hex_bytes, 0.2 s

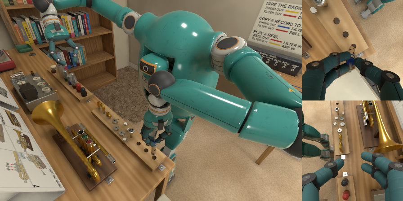R -335 325 644, 37 82 -43, -76 0 -65, 30, tips 0 -24 146, 12 23 147, -12 23 147. L 42 465 352, 0 100 1, 98 0 18, 5, tips 0 11 145, 12 -11 147, -12 -11 146. Base. Camera 1397, 4 63 77, 100 -6 0

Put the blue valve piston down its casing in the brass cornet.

800800800800800800C3780080080080080080080080080086869E688800800800FFF800800800800800800800800800800800800
